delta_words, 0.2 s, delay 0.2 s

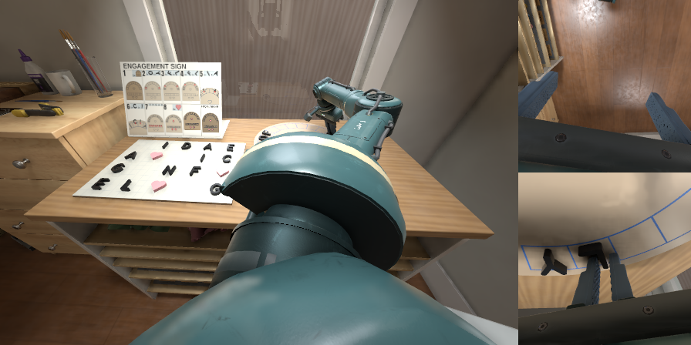R 325 354 715, 44 88 20, -44 1 90, 14. L -386 59 -143, 0 100 0, -31 0 -95, 110. Base. Head -72 40. Camera 1195, 0 64 76, 100 0 0

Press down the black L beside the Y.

R right 1 up 13 near 3 tipaway 0 L right 0 B500500500
